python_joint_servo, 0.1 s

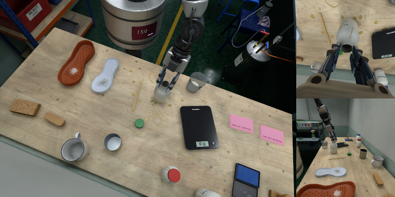R joints -2 38 116 -50 22 102, 505 -57 1067, 20 -28 -94, 81 59 0, 36. Torso joints 245. Camera 746 -308 1650, -32 24 -92, 41 91 9
arm.servo_j([-0.033, 0.660, 2.024, -0.867, 0.383, 1.774])
arm.gripper.move(0.036)
torso.move(0.245)

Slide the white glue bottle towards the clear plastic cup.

arm.servo_j([-0.033, 0.664, 2.022, -0.869, 0.382, 1.776])
arm.gripper.move(0.056)
